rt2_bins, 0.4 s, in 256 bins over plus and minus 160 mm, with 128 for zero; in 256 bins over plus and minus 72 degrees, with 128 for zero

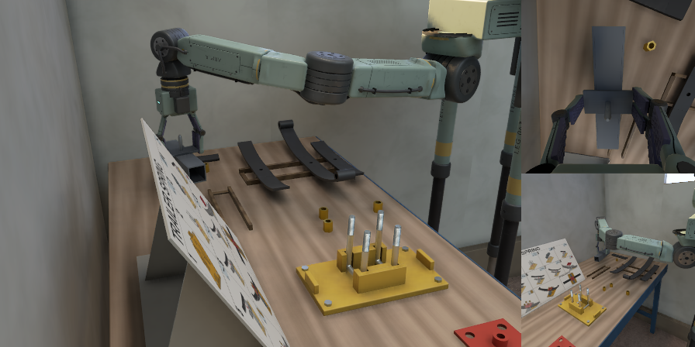R 849 -155 113, 1 0 -100, -98 -17 -1, 74. Base. Camera 995 984 515, -27 -88 -39, -95 30 -3

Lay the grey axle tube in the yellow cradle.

0 100 184 157 128 128 149 121 128 128 128
